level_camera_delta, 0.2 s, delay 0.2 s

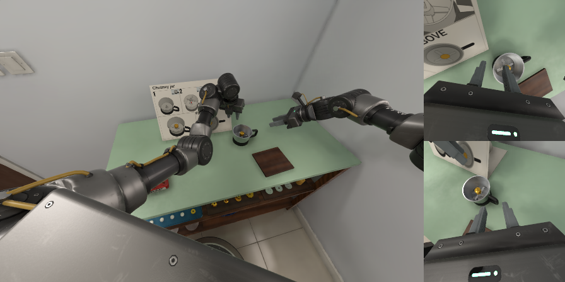R 306 463 528, -58 69 43, 59 -1 81, 35. L 111 470 581, 22 94 27, 91 -9 -41, 37. Base. Head 18 49. Camera 621, 0 75 66, 100 0 0

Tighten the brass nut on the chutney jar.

R503492498498499498500 L494497504502498499500 B500500500
